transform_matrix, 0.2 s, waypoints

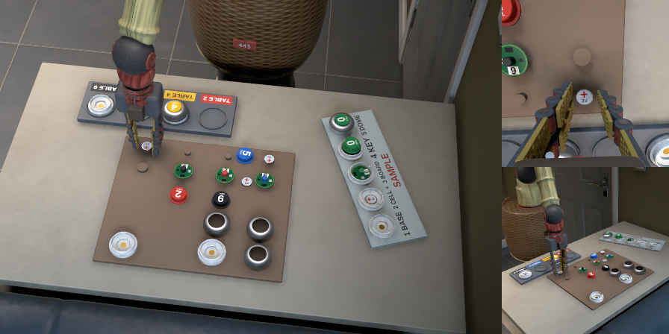R 575 -155 37, -1 0 -100, 6 -100 0, 35. Base. Camera 1612 243 1426, -59 -9 -80, -18 98 2
matrix: 0.998 0.058 -0.008 0.575 0.058 -0.998 -0.001 -0.155 -0.008 0.001 -1.000 0.037; gripper: 0.035
base: 0.000 0.000 0.000

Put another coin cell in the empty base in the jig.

matrix: 0.998 0.058 -0.001 0.575 0.058 -0.998 0.001 -0.154 -0.001 -0.001 -1.000 0.038; gripper: 0.017
